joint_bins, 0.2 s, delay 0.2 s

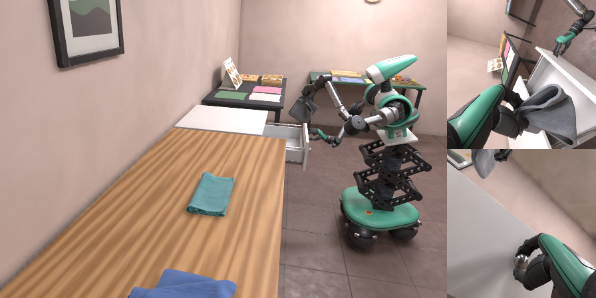R joints 45 51 -87 100 -80 -80 130, 541 -186 668, 94 0 -35, 35 -1 94, 19, tips 15 29 123, 24 64 125, 6 63 124, -11 42 56, -22 42 51. L joints 87 36 -34 98 76 -86 -49, 622 130 1013, 55 6 -83, -9 100 1, 8, tips 14 -32 124, 24 -55 125, 6 -55 124, -11 -43 56, -22 -42 51. Torso joints 121. Base. Camera 714 2281 1540, 18 -90 -39, -98 -21 3

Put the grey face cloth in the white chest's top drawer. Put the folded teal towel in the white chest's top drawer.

127 128 128 129 128 128 128 11 128 128 128 128 128 128 128 128 128 128 128 128 128 128 128 128 128 128 128 128 128 128 0 128 128 128 128 128 128 128 128 128 128 128 128 128 128 128 128 128 128 128
